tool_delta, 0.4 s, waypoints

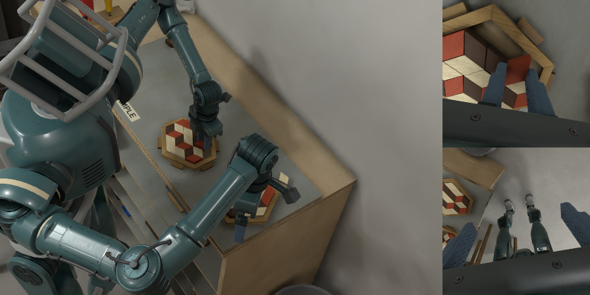R 146 1131 743, 0 100 0, -26 0 -96, 110. L 69 1467 1215, 0 100 1, 57 1 -82, 26. Base. Camera 1527, 6 77 63, 100 -8 0

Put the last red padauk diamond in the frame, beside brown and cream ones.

R500500500 L495497506500500500495 B500500500
